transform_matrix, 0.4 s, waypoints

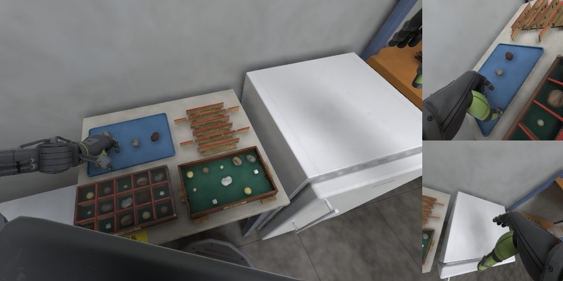R 471 -259 443, 0 0 -100, 100 0 0, 96, tips 15 -12 123, 21 106 124, 4 106 125, -13 107 122, -28 104 102. L 350 408 54, 1 0 -100, -100 -6 -1, 30, tips 15 -15 125, 15 -78 126, 7 -44 74, -9 -40 66, -22 -39 59. Base. Head 12 56. Camera 91 15 659, 54 11 -83, 20 -98 0
right matrix: 0.000 1.000 -0.002 0.471 1.000 0.000 0.000 -0.259 0.000 -0.002 -1.000 0.443; gripper: 0.096; thumb: 0.015 -0.012 0.123; index: 0.021 0.106 0.124; middle: 0.004 0.106 0.125; ring: -0.013 0.107 0.122; little: -0.028 0.104 0.102
left matrix: 0.062 -0.998 0.015 0.350 -0.998 -0.062 0.002 0.408 -0.001 -0.015 -1.000 0.054; gripper: 0.030; thumb: 0.015 -0.015 0.125; index: 0.015 -0.078 0.126; middle: 0.007 -0.044 0.074; ring: -0.009 -0.040 0.066; little: -0.022 -0.039 0.059
base: 0.000 0.000 0.000
head: 0.204 0.980

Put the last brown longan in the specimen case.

right matrix: 0.000 1.000 -0.002 0.471 1.000 0.000 0.000 -0.258 0.000 -0.002 -1.000 0.443
left matrix: 0.120 -0.993 0.001 0.333 -0.993 -0.120 0.002 0.477 -0.002 -0.001 -1.000 0.048; thumb: 0.015 -0.015 0.124; middle: 0.006 -0.044 0.074; ring: -0.010 -0.040 0.066; little: -0.021 -0.039 0.059
